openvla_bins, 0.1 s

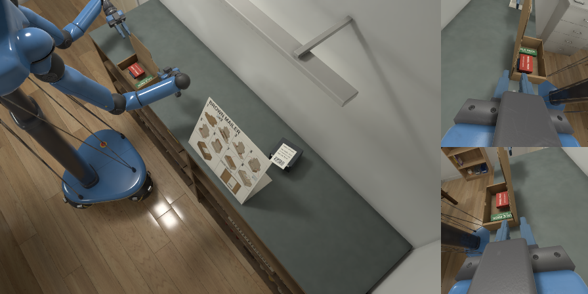R -297 -379 1793, -54 -33 77, 77 -56 30, 26. L -516 -614 1915, 53 83 16, -78 56 -30, 26. Base. Camera 1574, -2 -45 -89

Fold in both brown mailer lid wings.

122 125 136 128 130 131 70 134 135 130 128 133 138 69 128 128 128
